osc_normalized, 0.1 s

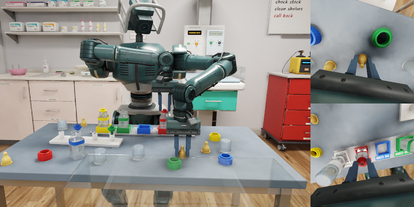R 322 143 119, 0 0 -100, 0 -100 0, 27. L 542 207 17, 0 1 -100, 2 -100 -1, 25. Base. Camera 1267 150 354, -97 -5 -22, -5 100 1

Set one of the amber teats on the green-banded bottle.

[0.000, -0.003, 0.005, 0.000, 0.000, 0.000, 0.50, 0.000, 0.000, 0.000, 0.000, 0.000, 0.000, 0.65, 0.000, 0.000, 0.000]
